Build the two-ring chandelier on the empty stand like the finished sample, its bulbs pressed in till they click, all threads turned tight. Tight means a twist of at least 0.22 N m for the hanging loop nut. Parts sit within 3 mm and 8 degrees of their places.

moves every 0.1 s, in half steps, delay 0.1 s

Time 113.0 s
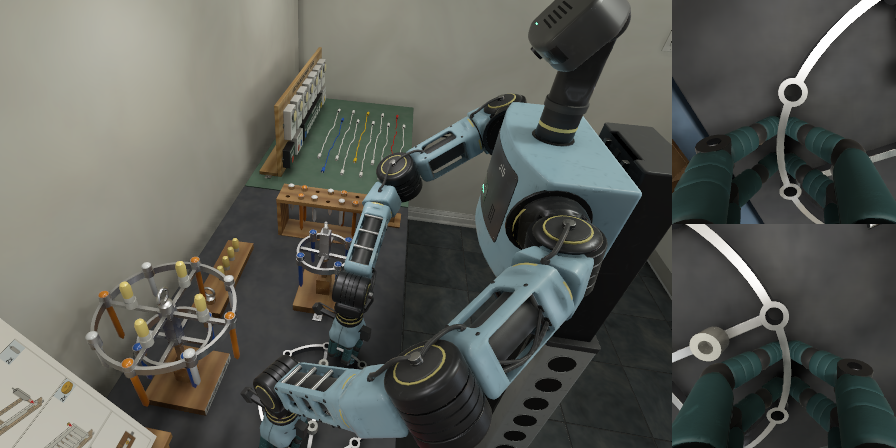C538 R517708393500600500550500586000t518494629i519509630m481509630r481494630e546625458 L486708341500600500551500586000t518506630i519491631m481491631r481506630e535604309

R502444502 L505442503
R504458501 L505458503
hold
L502490502
hold
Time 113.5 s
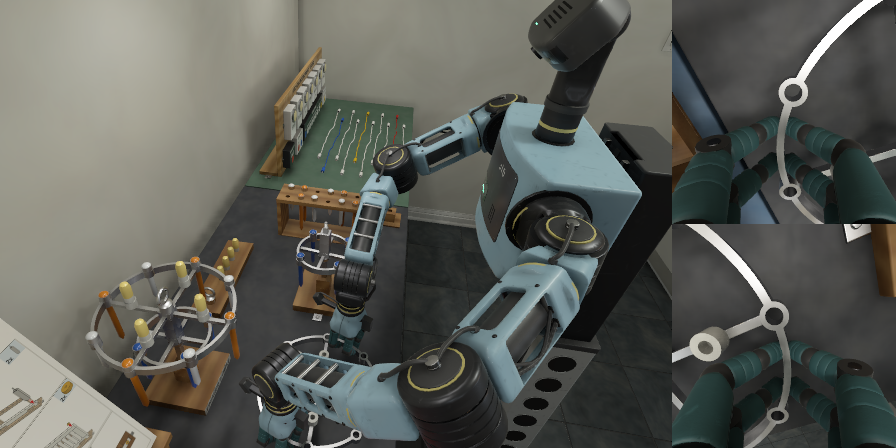C538 R517700394500600500551500586000t518494629i519509630m481509630r481494630e544622461 L486700341500600500550500586000t518506630i519491631m481491631r481506630e537600306

hold
hold
R503478508 L504476510
R503454516 L503454518
R503420528498502500500 L504420532500500500500
R503394540 L503394542
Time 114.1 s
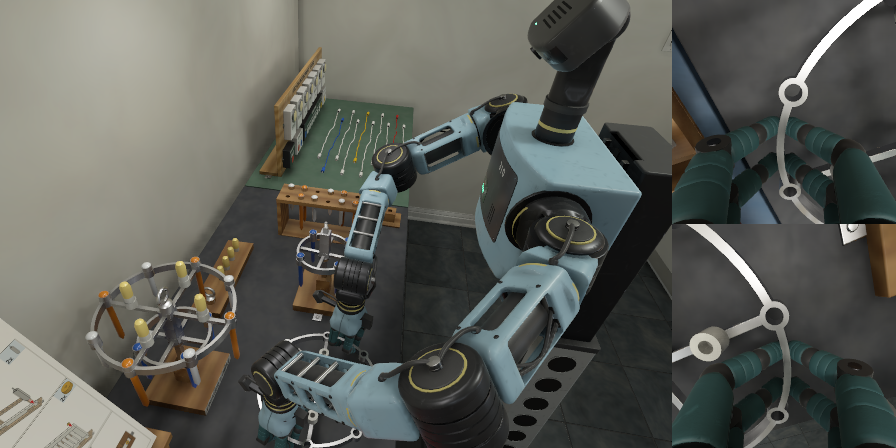C538 R517698394500600500550500586000t518494629i519509630m481509630r481494630e543620463 L486698341500600500550500586000t518506630i519491631m481491631r481506630e538599305

R504374546 L503374550
R505364550 L503364552500502498500t501468476
R505360550500502498500 L503360554e502456500
R505358550t501528479i500455458r500542459 L503358554e497454505
R505358552 L503358554e495452507
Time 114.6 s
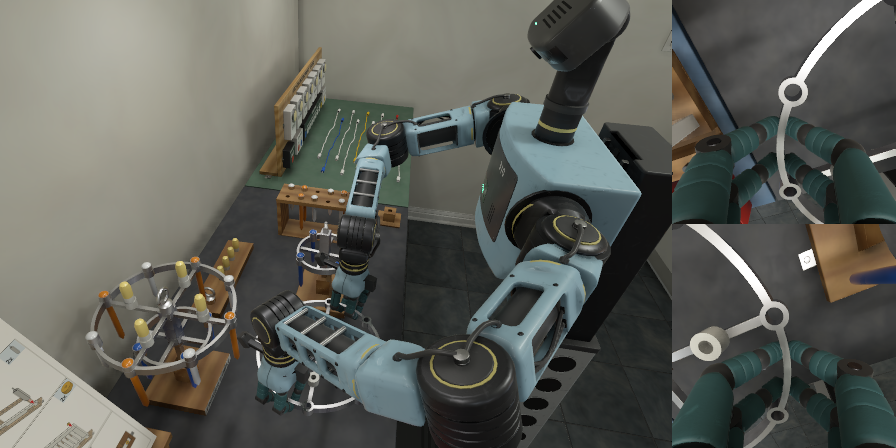C538 R517676402500600499551501586000t518494629i519509630m481509630r481494630e539610476 L486676350500600500551500586000t519506630i519491631m481491631r481506630e540592303

R505358554500502500500 L504358558e490452514
R505364564 L504362566500502500500
R507372576 L504372581
R507394596500502500500 L504394601
R508418616500504500500 L503418621502502498500
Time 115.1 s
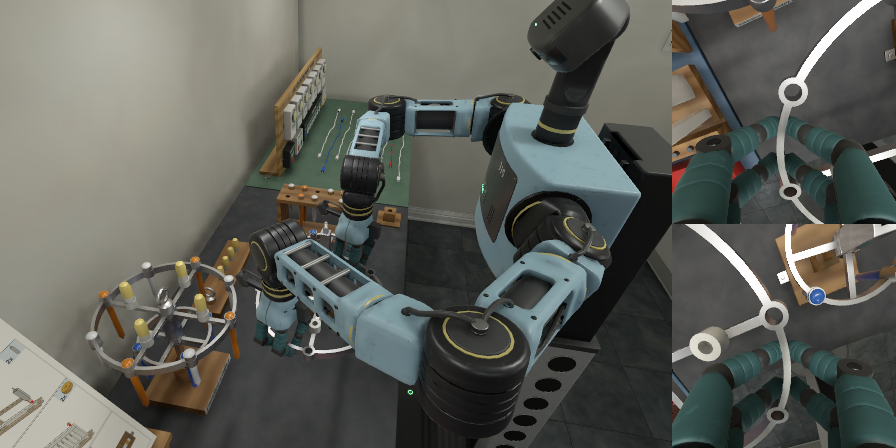C538 R518649413500600499552501585000t519494629i519509630m481509630r481494630e539599487 L486649361500600500552500585000t519505630i519491631m481491631r481506630e538583306

R509450632 L504448637502502498500
R509474641 L503474646502504500500
R509492645502504500500 L506492649e440486608
R509502645 L506502651500502500500e446488617
R509508645500504500500 L506508649500502500500e451496624
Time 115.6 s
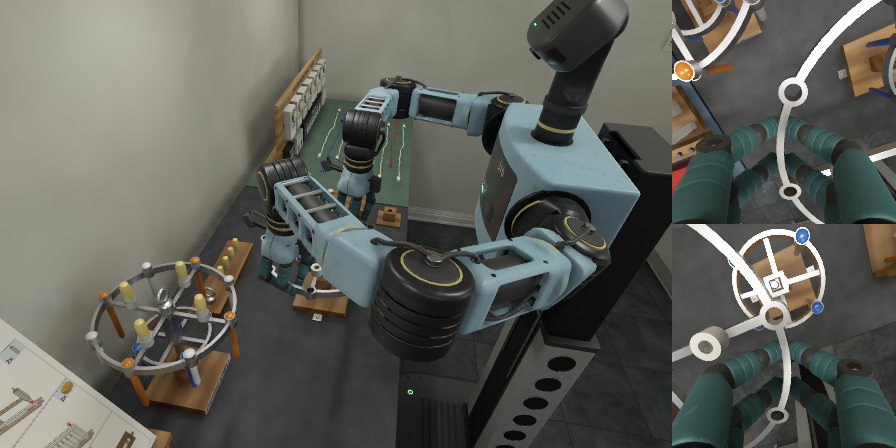C538 R518639438500600499554501584000t519494629i519509630m481509630r481494630e547595508 L485639386500600500554500584000t519505630i519491631m481491631r481506630e526578322

R510510640500504500500 L506512647e459502627
R510512624 L504512629502502500500e471506613
R507510600 L506512605502502502500t500469477
R505506564 L506508566
R504502532 L504504534
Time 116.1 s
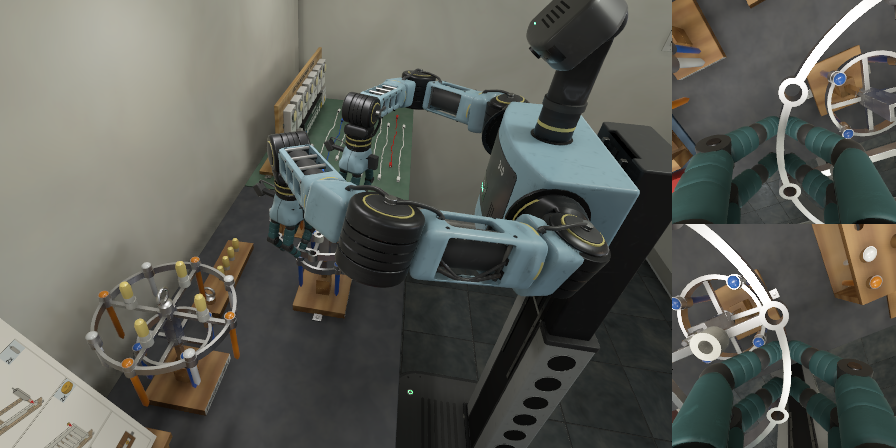C538 R520642463500600499556501583000t519494629i519509630m481509630r481494630e563596526 L485641413501600499556500583000t519506630i519491631m481491631r481506630e519577345

hold
L502498502502500500500
hold
hold
R501508496 L502510498502500500500
